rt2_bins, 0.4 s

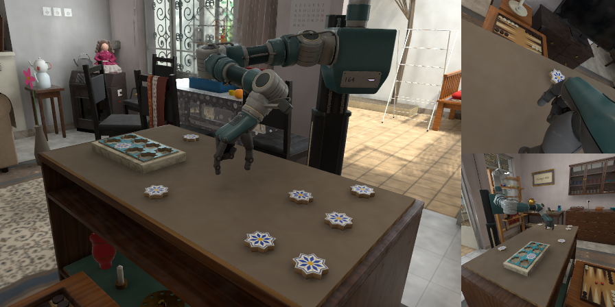R 483 -440 898, 0 0 -100, 38 -92 0, 45, tips 15 6 124, 15 88 125, 7 44 74, -10 41 66, -21 39 60. Base. Camera 1310 -495 1229, -94 5 -33, 5 100 3

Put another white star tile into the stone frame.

0 182 200 128 128 128 128 135 128 128 128 128 128 128 128 128 128 128 128 128 128 128 128 128 128 128
